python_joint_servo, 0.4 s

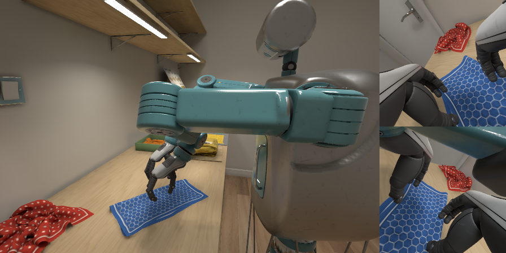R joints 111 24 -128 105 52 -27 73, 494 -30 857, -9 10 -99, 78 62 -1, 48, tips 15 15 124, 21 78 125, 4 78 125. L joints 102 9 -116 110 61 -97 155, 456 70 857, 9 -5 -99, -67 -74 -2, 47, tips 15 -16 124, 21 -78 125, 4 -78 125. Torso joints 268. Base. Camera 251 617 1220, 19 -96 -22, -98 -20 1
right.servo_j([1.937, 0.416, -2.242, 1.841, 0.916, -0.470, 1.272])
right.gripper.move(0.048)
right.move_thumb(0.015, 0.015, 0.124)
right.move_index(0.021, 0.078, 0.125)
right.move_middle(0.004, 0.078, 0.125)
left.servo_j([1.777, 0.163, -2.028, 1.917, 1.058, -1.686, 2.702])
left.gripper.move(0.047)
left.move_thumb(0.015, -0.016, 0.124)
left.move_index(0.021, -0.078, 0.125)
left.move_middle(0.004, -0.078, 0.125)
torso.move(0.268)
base.move(0.000, 0.000, 0.000)

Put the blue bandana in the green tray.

right.servo_j([1.852, 0.400, -2.153, 1.612, 1.592, -0.363, 0.368])
left.servo_j([1.773, 0.146, -2.031, 1.973, 1.015, -1.686, 2.751])
